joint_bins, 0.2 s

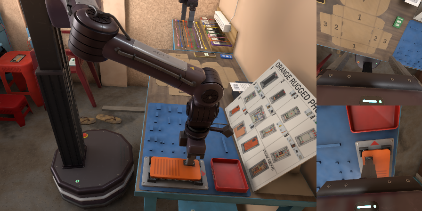R joints 43 75 -62 69 -69 -4 91, 406 -566 46, 0 0 -100, -19 -98 0, 0. L joints 118 9 -111 82 -78 29 161, 512 17 314, 0 0 -100, 0 -100 0, 110. Torso joints 797. Base. Camera 199 -1003 607, 16 78 -60, 99 -16 6

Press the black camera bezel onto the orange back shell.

127 125 127 123 130 128 125 0 128 127 128 126 128 128 127 255 128 128 128 128
